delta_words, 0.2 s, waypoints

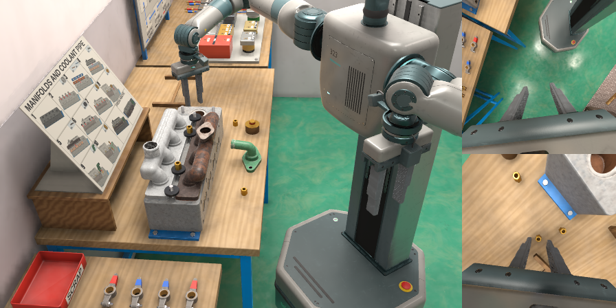R -179 916 1553, 0 100 0, -84 0 -54, 40. L 285 681 727, 0 100 0, 88 0 47, 58. Base. Camera 970, -3 60 80, 100 4 0

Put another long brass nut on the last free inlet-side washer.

R right 1 down 5 ccw 19 L right 0 tipaway 0 B500500500
